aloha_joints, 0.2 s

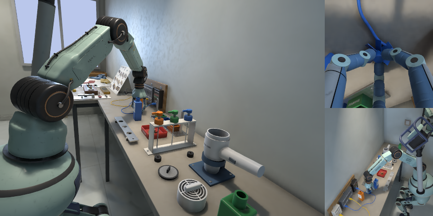R joints -43 35 84 -10 52 26, 396 389 25, 1 0 -100, 92 38 0, 13, tips 0 -15 147, 12 7 146, -13 8 146. Torso joints 167. Base. Camera 61 -588 351, 44 85 -28, 89 -44 8
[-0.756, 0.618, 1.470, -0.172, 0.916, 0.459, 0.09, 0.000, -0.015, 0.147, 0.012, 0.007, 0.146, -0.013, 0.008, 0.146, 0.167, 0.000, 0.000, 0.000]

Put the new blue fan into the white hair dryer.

[-0.757, 0.611, 1.469, -0.171, 0.924, 0.458, 0.00, 0.000, -0.006, 0.142, 0.001, 0.001, 0.140, 0.000, 0.000, 0.139, 0.167, 0.000, 0.000, 0.000]
